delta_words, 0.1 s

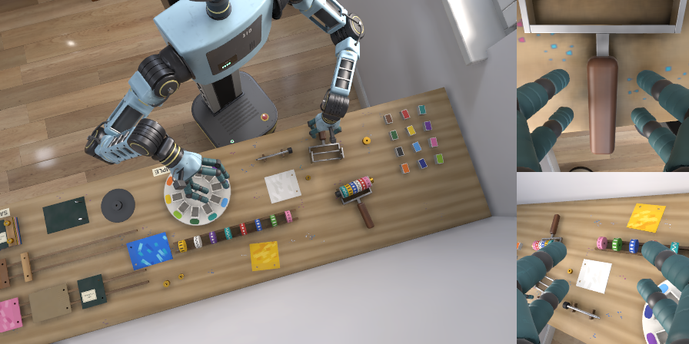R -116 820 60, 64 61 -48, -77 42 -49, 60, tips 19 -37 131, 19 39 131, -19 39 131, -19 -39 131. L 253 1138 303, 2 99 -10, -99 0 -13, 53, tips 19 35 130, 19 -35 131, -19 -34 131, -19 34 131. Base. Camera 1164, 0 99 12, 100 0 0

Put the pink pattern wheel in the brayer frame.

R right 37 down 41 near 10 tipaway 20 cw 11 tipright 8 close 5t500503500i500496500m500496500r500504500 L right 6 up 40 away 6 tipaway 0 open 1t500501500i500499500m500499500r500502500
